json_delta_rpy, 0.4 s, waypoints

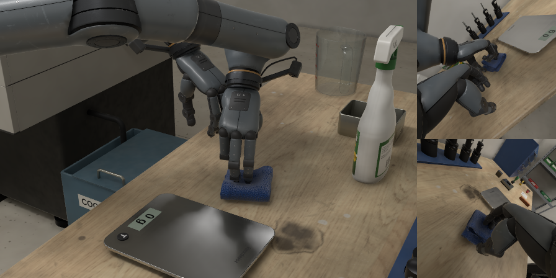R 589 -226 38, 1 0 -100, -45 -89 0, 46, tips 17 16 123, 26 78 125, 6 78 125, -13 40 67. L 540 -99 70, -2 3 -100, -62 79 4, 39, tips 17 -19 124, 26 -75 125, 6 -75 125, -15 -75 121. Camera 323 -1056 536, 21 87 -45, 97 -24 -1

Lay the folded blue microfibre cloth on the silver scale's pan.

{"right": {"position": {"x": -9.2, "y": -14.8, "z": 29.3}, "rotation": {"roll": 0.0, "pitch": 0.0, "yaw": 2.3}, "grip": 0.38, "thumb": {"thumb_x": 0.0, "thumb_y": 5.0, "thumb_z": 0.0}, "index": {"index_x": 0.0, "index_y": -5.0, "index_z": 0.0}, "middle": {"middle_x": 0.0, "middle_y": -5.0, "middle_z": 0.0}, "ring": {"ring_x": -0.3, "ring_y": 0.0, "ring_z": 0.1}}, "left": {"position": {"x": -0.1, "y": -0.1, "z": 0.0}, "thumb": {"thumb_x": 0.0, "thumb_y": -0.4, "thumb_z": 0.0}, "index": {"index_x": 0.1, "index_y": -0.1, "index_z": 0.0}, "middle": {"middle_x": 0.0, "middle_y": -0.1, "middle_z": 0.0}, "ring": {"ring_x": -0.1, "ring_y": 0.0, "ring_z": 0.0}}}
